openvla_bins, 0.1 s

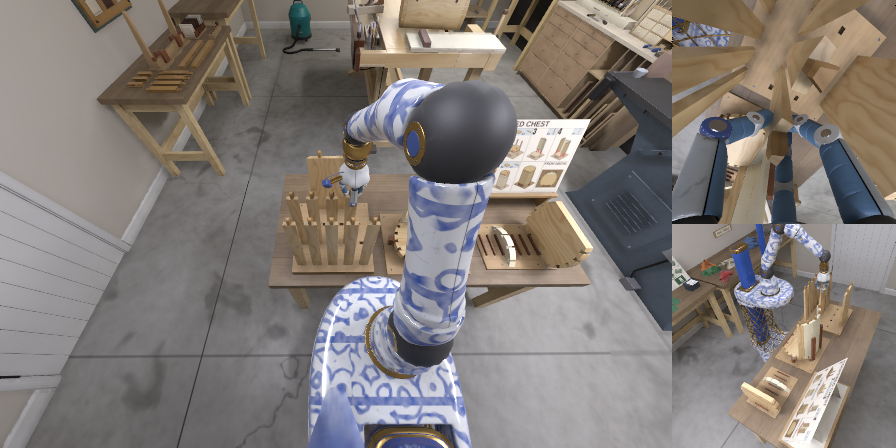R 51 -86 726, -1 53 85, -1 -85 53, 7, tips 0 -22 146, 5 3 147, -6 4 146. Base. Head 0 58. Camera 861, 0 -53 -85

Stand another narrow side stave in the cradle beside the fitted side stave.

128 126 125 128 128 128 18 128 128 128 128 128 128 128 128 128 128 128 128 128 128
